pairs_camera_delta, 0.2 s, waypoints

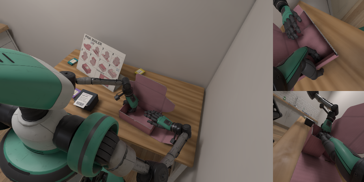R 109 230 1047, -50 41 76, -62 -78 1, 28, tips 51 105 75, 27 143 97, 5 153 102, -18 145 97, -40 123 85. L -61 121 1117, -36 46 81, -76 -65 3, 27, tips 15 -22 123, 23 -64 124, 6 -64 123, -10 -43 56, -22 -42 52. Base. Camera 937, 6 -67 -74

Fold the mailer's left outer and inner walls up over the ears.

R: position x=-3 y=+12 z=+9 rotation rx=-3.2 ry=-1.1 rz=+0.3 grip=-1 thumb thumb_x=-1 thumb_y=+0 thumb_z=+0 middle middle_x=+0 middle_y=+1 middle_z=+0 ring ring_x=+0 ring_y=+0 ring_z=+0 little little_x=+0 little_y=-7 little_z=+7 | L: position x=+2 y=+6 z=+4 rotation rx=-0.1 ry=-0.5 rz=+0.5 grip=-14 thumb thumb_x=+1 thumb_y=-6 thumb_z=+0 index index_x=+1 index_y=-6 index_z=+1 middle middle_x=+0 middle_y=-5 middle_z=+2 ring ring_x=+0 ring_y=+2 ring_z=+5 little little_x=+1 little_y=+2 little_z=+4 | base forward=+0 left=+0 turn_left=+0.0
